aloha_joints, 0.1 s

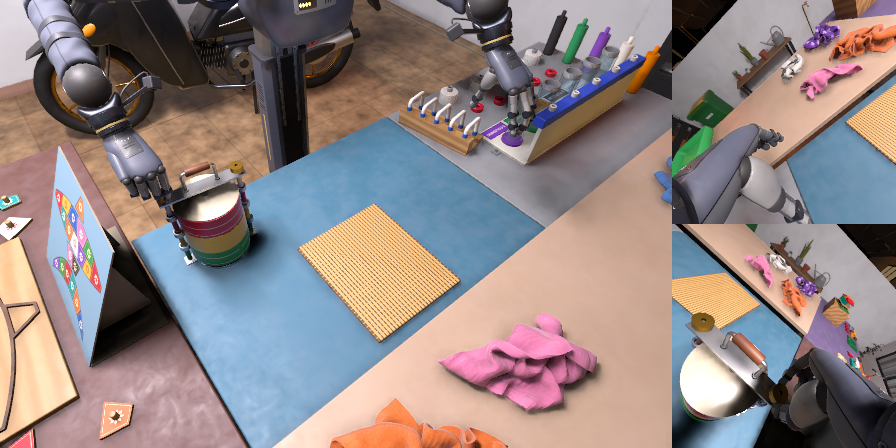R joints 71 109 -85 109 100 -40 -13, 388 -535 228, -1 0 -100, 99 15 -1, 13, tips 13 27 125, 18 64 125, 7 45 69, -10 42 62, -22 41 55. L joints 68 29 -56 95 41 -91 50, 630 126 293, 0 0 -100, -100 0 0, 96, tips 15 12 123, 21 -106 124, 4 -106 125, -13 -107 122, -28 -104 102. Torso joints 718. Base. Camera 1056 -576 818, -53 37 -76, 56 83 1
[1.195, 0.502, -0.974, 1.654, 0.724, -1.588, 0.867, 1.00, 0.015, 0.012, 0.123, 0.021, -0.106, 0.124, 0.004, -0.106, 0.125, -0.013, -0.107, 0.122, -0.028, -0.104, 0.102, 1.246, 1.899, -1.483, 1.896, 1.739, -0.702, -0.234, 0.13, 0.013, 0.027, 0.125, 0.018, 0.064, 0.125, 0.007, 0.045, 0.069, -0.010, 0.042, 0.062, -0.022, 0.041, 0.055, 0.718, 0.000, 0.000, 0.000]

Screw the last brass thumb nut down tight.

[1.194, 0.503, -0.973, 1.654, 0.724, -1.587, 0.867, 1.00, 0.015, 0.012, 0.123, 0.021, -0.106, 0.124, 0.004, -0.106, 0.125, -0.013, -0.107, 0.122, -0.028, -0.104, 0.102, 1.245, 1.900, -1.482, 1.899, 1.736, -0.702, -0.230, 0.00, 0.017, 0.034, 0.122, 0.016, 0.059, 0.123, 0.007, 0.045, 0.068, -0.010, 0.042, 0.062, -0.021, 0.041, 0.055, 0.718, 0.000, 0.000, 0.000]
